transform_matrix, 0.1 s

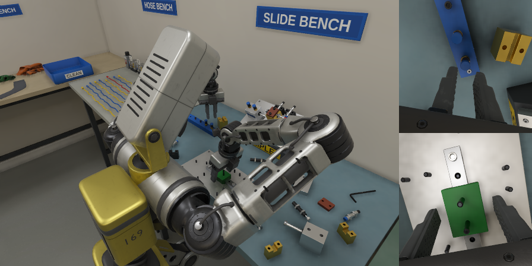R 308 30 41, -1 26 -97, 100 1 0, 68. L 495 299 96, 0 0 -100, 88 -48 0, 22. Base. Camera -136 -461 659, 49 67 -55, 78 -62 -6
right matrix: -0.011 1.000 -0.007 0.308 0.966 0.012 0.258 0.030 0.258 -0.004 -0.966 0.041; gripper: 0.068
left matrix: 0.480 0.877 -0.003 0.495 0.877 -0.480 0.001 0.299 0.000 -0.003 -1.000 0.096; gripper: 0.022
base: 0.000 0.000 0.000

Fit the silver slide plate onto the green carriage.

right matrix: -0.007 1.000 -0.006 0.308 0.966 0.008 0.258 0.030 0.258 -0.004 -0.966 0.060
